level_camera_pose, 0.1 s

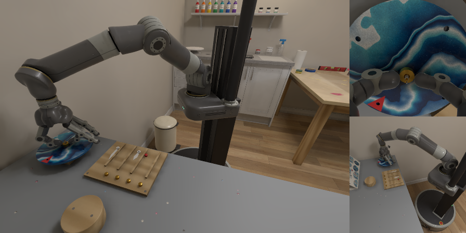R -433 429 508, 0 100 0, 94 0 34, 19, tips 0 -23 158, 30 112 167, 0 20 160, -30 116 164. Base. Camera 486, 1 50 86, 100 -1 0
R392607377500600500594500534019t500500500i500500500m500500500r500500500 B500500500

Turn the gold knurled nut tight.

R392607377500600500581500558020i500510493m500501500r500505496
